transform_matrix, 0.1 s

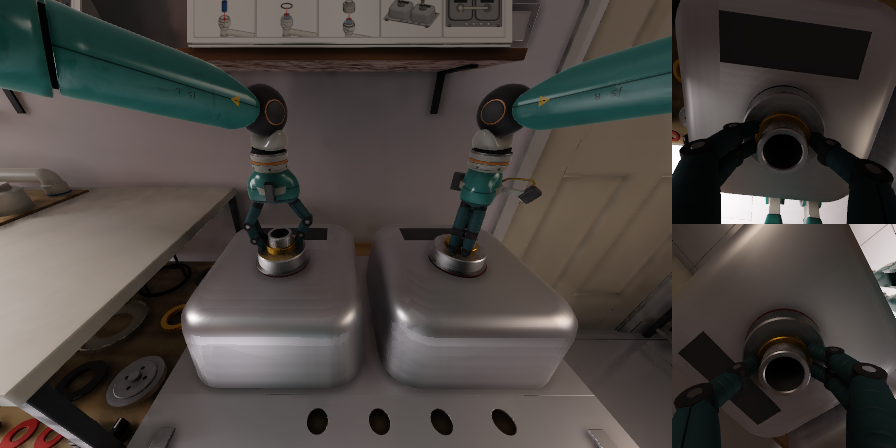R 577 -258 12, -1 -1 -100, -82 57 0, 51, tips 0 -35 145, 12 33 147, -12 33 147. L 580 112 11, 1 1 -100, 7 -100 0, 51, tips 0 35 145, 12 -33 147, -12 -34 146. Base. Head 0 30. Camera 198 0 267, 87 0 -50, 0 -100 0
right matrix: -0.570 -0.821 -0.010 0.577 -0.821 0.570 -0.007 -0.258 0.011 0.004 -1.000 0.012; gripper: 0.051; thumb: 0.000 -0.035 0.145; index: 0.012 0.033 0.147; middle: -0.012 0.033 0.147
left matrix: 0.998 0.067 0.007 0.580 0.066 -0.998 0.005 0.112 0.007 -0.005 -1.000 0.011; gripper: 0.051; thumb: 0.000 0.035 0.145; index: 0.012 -0.033 0.147; middle: -0.012 -0.034 0.146
base: 0.000 0.000 0.000
head: 0.000 0.522

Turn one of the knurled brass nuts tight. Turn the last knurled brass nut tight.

right matrix: -0.799 -0.602 -0.004 0.579 -0.601 0.799 -0.012 -0.260 0.011 -0.007 -1.000 0.012; gripper: 0.036; thumb: 0.000 -0.014 0.140; index: 0.012 0.014 0.143; middle: -0.012 0.014 0.142
left matrix: 0.923 -0.385 -0.001 0.577 -0.385 -0.923 0.004 0.109 -0.002 -0.003 -1.000 0.011; gripper: 0.036; thumb: 0.000 0.012 0.139; index: 0.012 -0.016 0.143; middle: -0.012 -0.016 0.142
